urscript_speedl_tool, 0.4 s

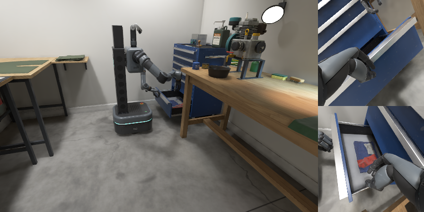R 215 641 1847, -24 96 -15, 43 25 87, 20, tips 17 29 124, 25 65 125, 6 65 124, -14 66 121. L 4 796 2014, 37 93 2, -93 37 -6, 6, tips 17 -36 124, 24 -58 125, 6 -58 125, -14 -58 121. Base. Camera 1126, 1 42 91, 100 -3 0

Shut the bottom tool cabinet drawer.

speedl(in_tool([0.000, 0.000, 0.000, 0.00, 0.00, 0.00]), a=5) # right
rq_move(202) # right
set_thumb([0.000, 0.000, 0.000]) # right
set_index([0.000, 0.000, 0.000]) # right
set_middle([0.000, 0.000, 0.000]) # right
set_ring([0.000, 0.000, 0.000]) # right
speedl(in_tool([-0.024, -0.074, 0.030, 0.09, -0.06, -0.11]), a=5) # left
rq_move(240) # left
set_thumb([0.000, 0.000, 0.000]) # left
set_index([0.000, 0.000, 0.000]) # left
set_middle([0.000, 0.000, 0.000]) # left
set_ring([0.000, 0.000, 0.000]) # left
set_base([0.000, 0.000, 0.000])
